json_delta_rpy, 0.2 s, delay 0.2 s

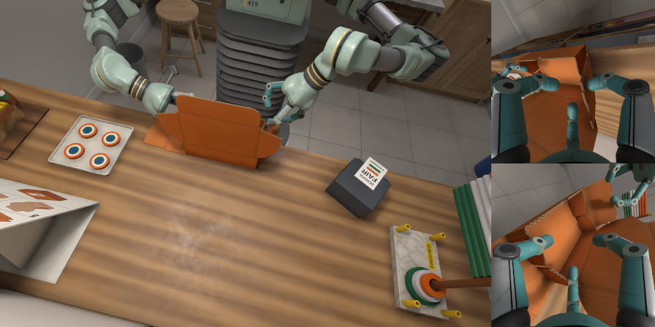R 543 -105 86, 3 91 -41, 83 21 52, 67, tips 0 -42 144, 36 21 144, -36 21 144. L 507 96 127, 10 -44 -89, -26 86 -45, 45, tips 0 31 133, 26 -15 133, -26 -15 133. Base. Camera 958 58 633, -50 -1 -87, -20 97 11

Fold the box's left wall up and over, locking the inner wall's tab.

{"right": {"grip": 0.58}, "left": {"position": {"x": 7.7, "y": 38.1, "z": -11.4}, "rotation": {"roll": -4.0, "pitch": -1.4, "yaw": -4.2}, "grip": 0.31}}
